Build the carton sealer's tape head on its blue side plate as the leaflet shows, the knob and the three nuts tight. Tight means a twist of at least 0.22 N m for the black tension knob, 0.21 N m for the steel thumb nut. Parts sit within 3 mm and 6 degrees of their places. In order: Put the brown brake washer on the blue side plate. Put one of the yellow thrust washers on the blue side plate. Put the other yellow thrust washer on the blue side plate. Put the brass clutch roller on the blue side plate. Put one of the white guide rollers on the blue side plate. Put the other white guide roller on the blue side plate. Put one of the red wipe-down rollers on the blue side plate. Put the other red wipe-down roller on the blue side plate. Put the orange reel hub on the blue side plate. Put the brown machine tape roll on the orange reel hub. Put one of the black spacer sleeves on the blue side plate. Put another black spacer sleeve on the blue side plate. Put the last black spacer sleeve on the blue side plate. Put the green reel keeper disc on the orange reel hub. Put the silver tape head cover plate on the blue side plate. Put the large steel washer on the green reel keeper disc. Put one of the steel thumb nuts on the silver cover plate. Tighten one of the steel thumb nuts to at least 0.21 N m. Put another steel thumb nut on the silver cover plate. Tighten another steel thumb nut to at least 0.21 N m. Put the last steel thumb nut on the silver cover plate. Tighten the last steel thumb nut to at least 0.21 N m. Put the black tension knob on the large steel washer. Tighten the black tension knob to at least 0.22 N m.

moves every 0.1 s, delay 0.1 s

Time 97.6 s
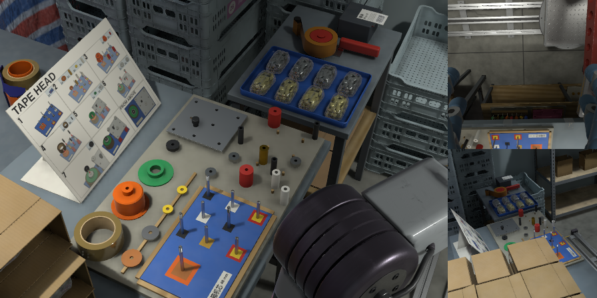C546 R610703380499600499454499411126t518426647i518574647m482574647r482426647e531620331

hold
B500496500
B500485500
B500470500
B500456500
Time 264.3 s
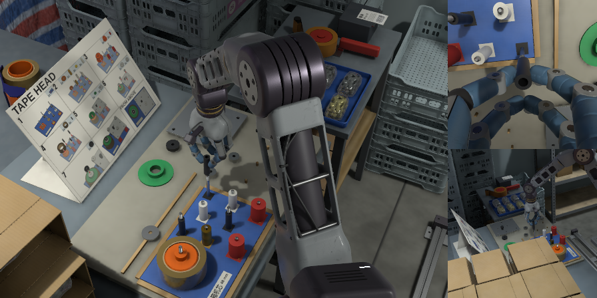C546 R494752489500600500415500553010t518488647i518515646m482507646r482496646e522633418

R501504499
R501504500
R500504500
R500504500
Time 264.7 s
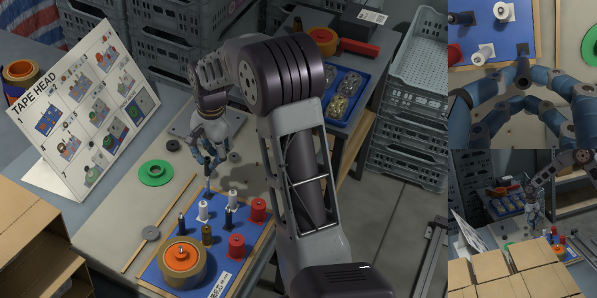C546 R494754488500600500415500553010t518488647i518515646m482507646r482496646e522633418

R500505499
R500504500
R500504500
R500504500
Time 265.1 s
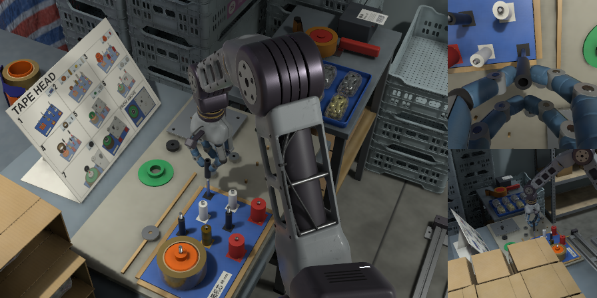C546 R494755488500600500415500553010t518488647i518515646m482507646r482496646e521634419

R500505500
R500504500
R500504500
R500504500
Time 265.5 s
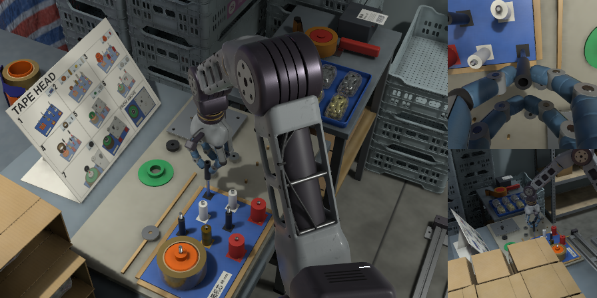C546 R494757488500600500415500553010t518488647i518515646m482507646r482496646e521635420

R500505500
R500504500
R500504500
R500504500
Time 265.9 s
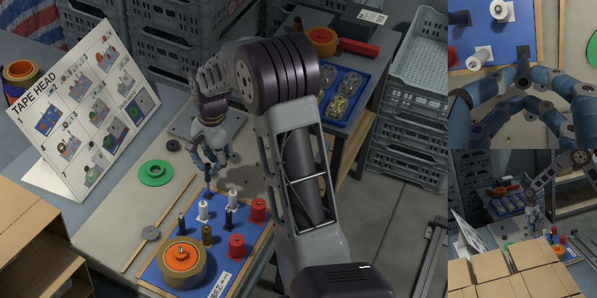C546 R494759488500600500415501553010t518488647i518515646m482507646r482496646e521635421

R500503500
hold
hold
hold
R500505500
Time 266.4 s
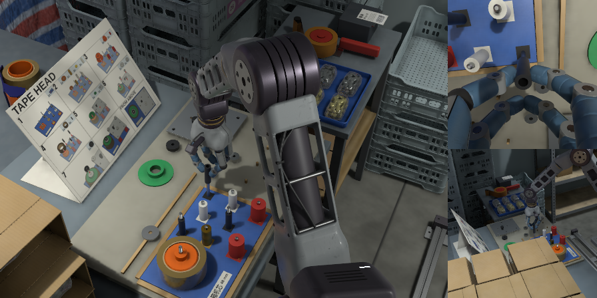C546 R494760488500600500415500553010t518488647i518515646m482507646r482496646e520636422

R500510500
R500516500
R500519500
R500520500
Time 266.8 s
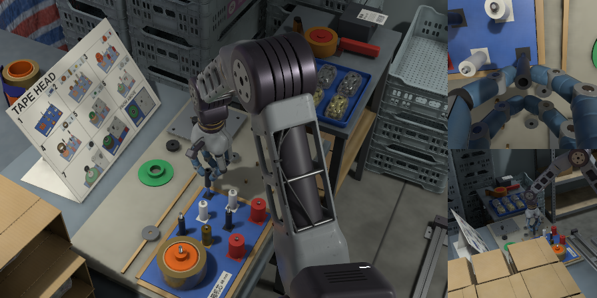C546 R494765488500600500415500553010t518488647i518515646m482507646r482496646e520637424

R500519500
R500516500
R500512500
R500508500
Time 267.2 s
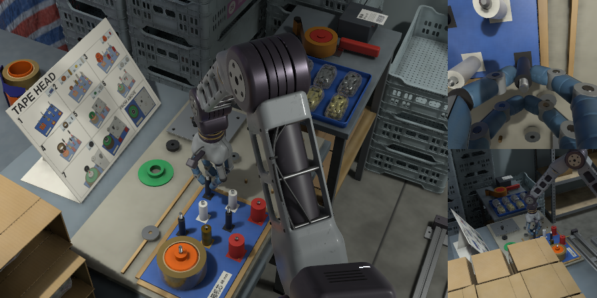C546 R494772488500600500415500553010t518488647i518515646m482507646r482496646e518640428

R500505500
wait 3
Rt500503499i500494498m500495498r500505498
Rt500501500i500499500m500499500r500501500
Rt500499500i500501500m500501500r500499500
hold
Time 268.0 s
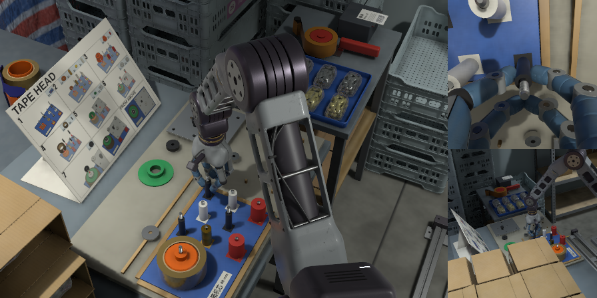C546 R494774488500600500415500553012t518488647i518515647m482508647r482495647e517641429

Rt500499500i500501500m500501500r500499500
Rt500499500i500501500m500501500
Rt500495500i500505500m500505500r500495500
Rt500492500i500508500m500510500r500488500
Rt500490500i500511500m500513500r500483500
Rt500489499i500512500m500514500r500483500
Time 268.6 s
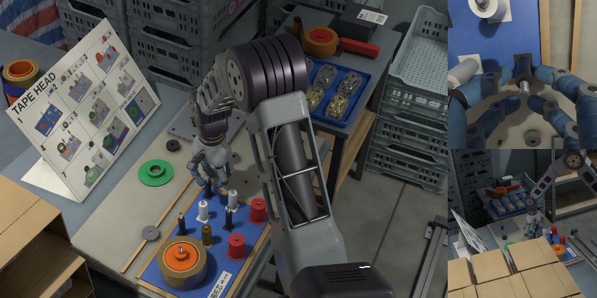C546 R494774488500600500415500553025t518481647i518522647m482515646r482487647e517641429

Rt500491499i500510500m500513500r500486500
Ri500506500
Rt500498500i500502500
Ri500499500
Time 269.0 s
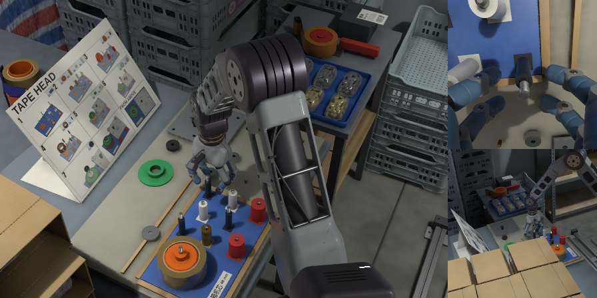C546 R494774488500600500415500553046t518471646i518532647m482529647r482472647e517641429

Ri500498500
R500499500i500497500
hold
R500499500
R500497500
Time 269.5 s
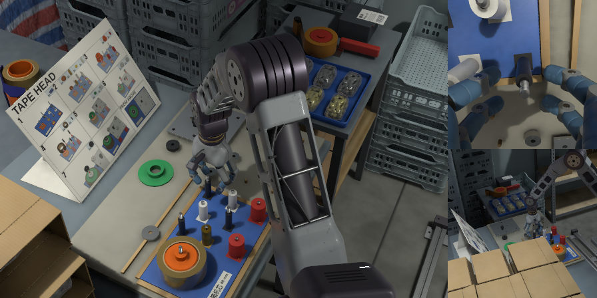C546 R494774488500600500415500553043t518471646i518530647m482530647r482471647e517641429

R500493500
R500485500
R500475500
R493468503
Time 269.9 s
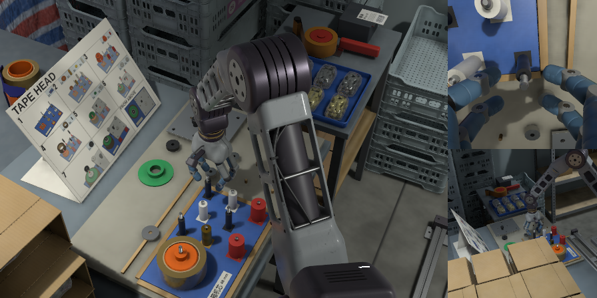C546 R494769488500600500415500553043t518471646i518530647m482530647r482471647e518640427

R479466509
R463475516
R451489522
R445505525
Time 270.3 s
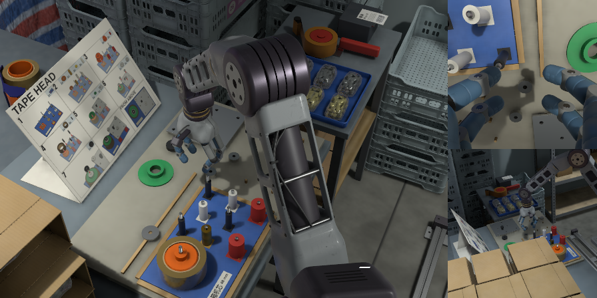C546 R484757493500600500415500553043t518471646i518529647m482530646r482471647e517637423

R445515525
R451523522
R461529518
R474530512
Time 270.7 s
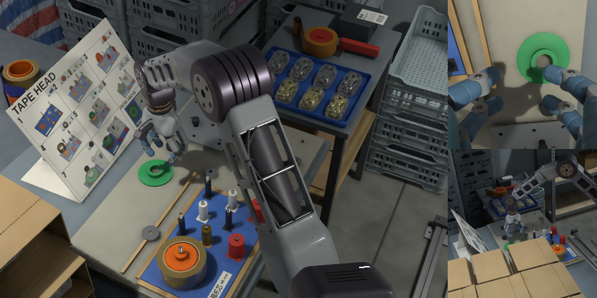C546 R462764503501600499415501553043t518471646i518529647m482530646r482471647e504649433

R485527507
R493521503
R497514501
R500507501
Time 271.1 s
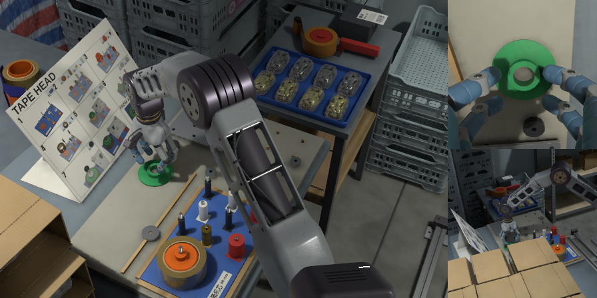C546 R456775506501600500415501553043t518471646i518529647m482530646r482471647e498659439

R500503500
hold
hold
hold
R500503500
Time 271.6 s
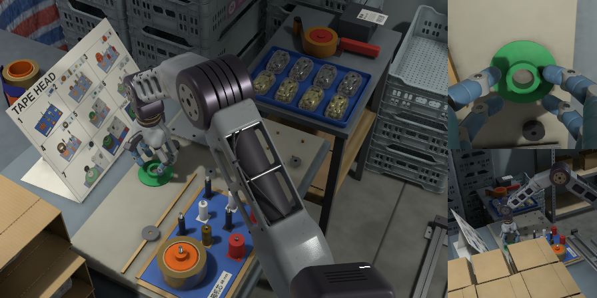C546 R456776506501600500415501553043t518471646i518529647m482530646r482471647e497659439

R500506500
R499510500
R499511501
R500511500
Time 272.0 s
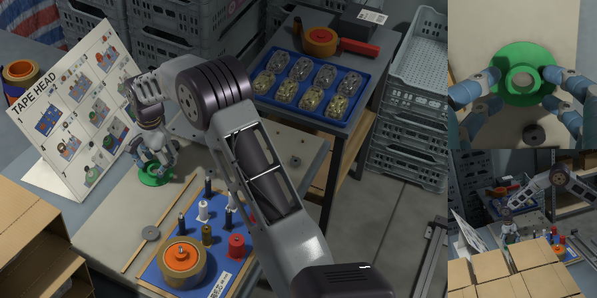C546 R456779506500600500415500553043t518471646i518529647m482530646r482471647e497660440

R501509500
R500507500
R500505500
R500502500
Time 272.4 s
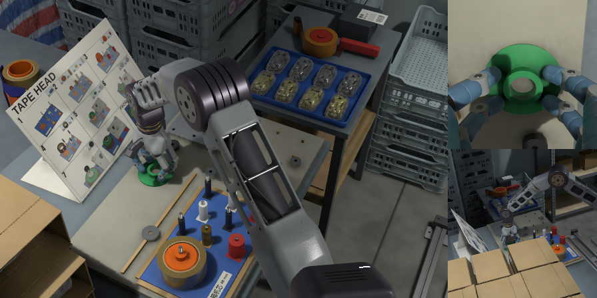C546 R456782506501600500415501553043t518471646i518529647m482530646r482471647e496663441

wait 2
Rt500503500i500496500m500497500r500504500
Rt500505500i500494500m500495500r500505500
Rr500505500
Rt500505500i500494500m500495500r500505500
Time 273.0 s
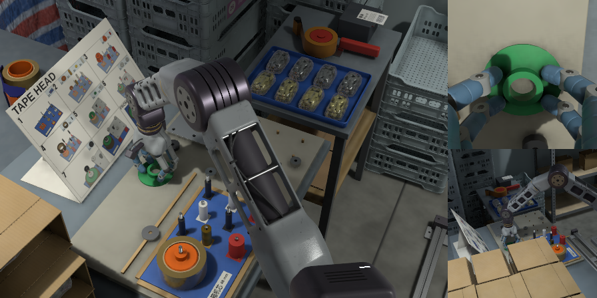C546 R456782506500600500415501553038t518473646i518527647m482528646r482473647e496663441

Rt500504500i500494500m500495500r500505500
Rt500504500i500494500m500495500r500505500
Rt500504500i500499500m500495500r500502500
Rt500499500m500495500r500500499
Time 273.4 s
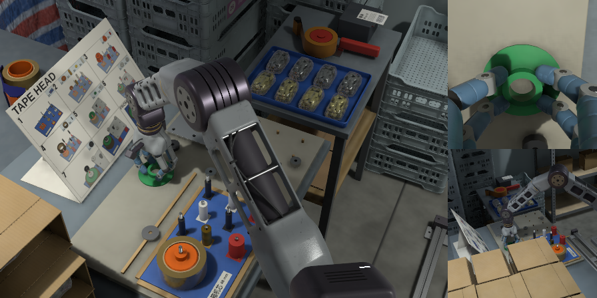C546 R456782506500600500415500553027t518478646i518521647m482522647r482478647e496663441

Rt500503499i500492498m500495499r500507498
Rt500508497i500485495m500489496r500514495
hold
Ri500488496r500513496
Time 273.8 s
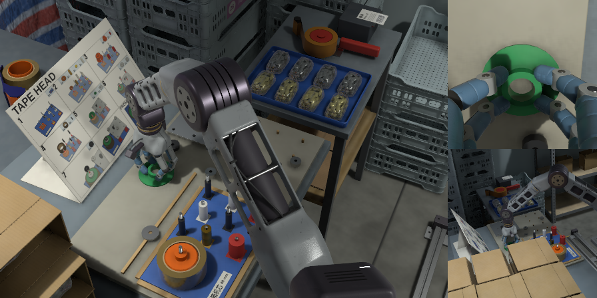C546 R456782506500600500415500553024t519479646i518519647m482520647r482479647e496663441

hold
hold
R500493500
R500484499
R501472496500499501500
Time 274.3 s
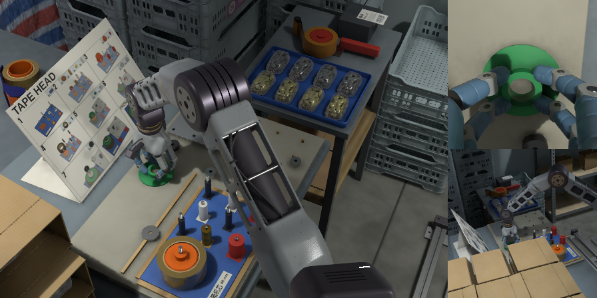C546 R456782506501600500415501553023t519480646i518519647m482519646r482479646e496662441

R503464489500497500500
R508457474500495500500
R511458459500493500500
R515464448500492500500
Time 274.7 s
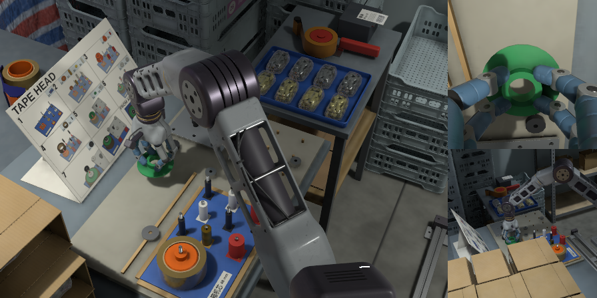C546 R458768501500600500413500549023t519480646i518519647m482519646r482479646e500652434

R517473442500492500500t500508497i500487495m500489496r500514496
R518479438499492500500t500509497i500486495m500488496
R518484437499492499500t500510497i500484494m500487495r500516495
R518489436499492499500i500483494m500486495r500517494
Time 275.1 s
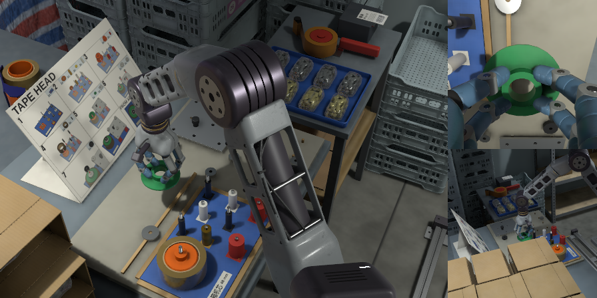C546 R464755478499600501408499539023t519480646i518519646m482519646r482480646e508636415

R519493435499492500500
R519497435499492500500
R518500436499493499500
R516504443499494499500
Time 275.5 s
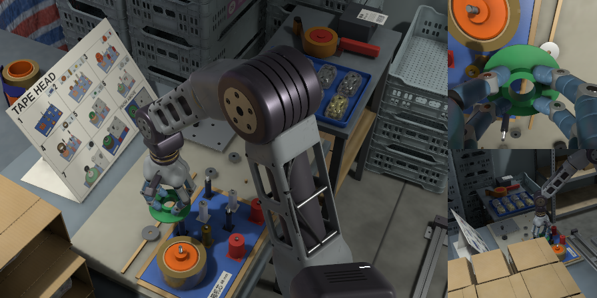C546 R472752451499600501404499528022t519481646i518519646m482519646r482480646e518626397

R514508453499495500500
R509515471499496500500
R504519486
R501517496
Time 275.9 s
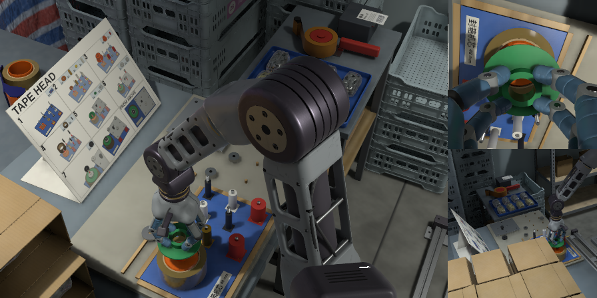C546 R478755431500600500402500521022t519481646i518519646m482519646r482480646e523622387

R501511499
hold
hold
R499500500
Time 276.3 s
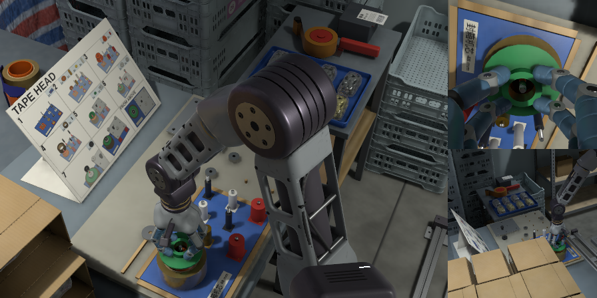C546 R478761430500600500402500521022t519481646i518519646m482519646r482480646e520623390

hold
R500501500
R500502500
R500504501
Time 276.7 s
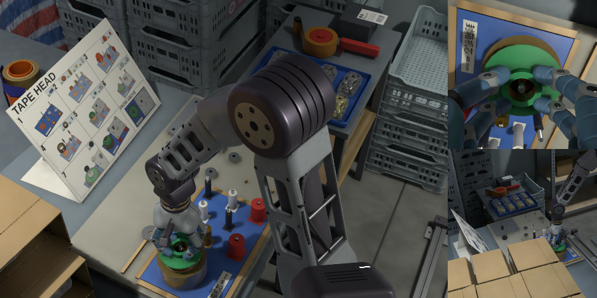C546 R478761430500600500402500521022t519481646i518519646m482519646r482480646e520623390

R499506501
R500506500
R500505500
R500505500
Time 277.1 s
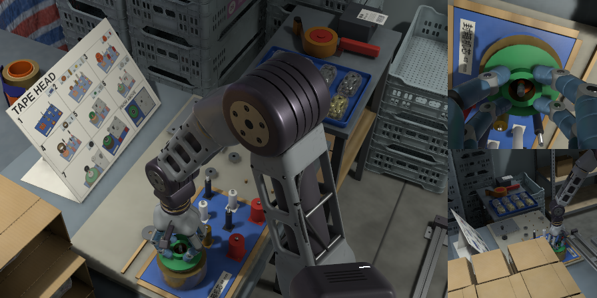C546 R478763431500600500402500521022t519481646i518519646m482519646r482480646e518624391

R500506500
R500506500t499510496i501484494m501486495r501516494
R500506500
R500505500
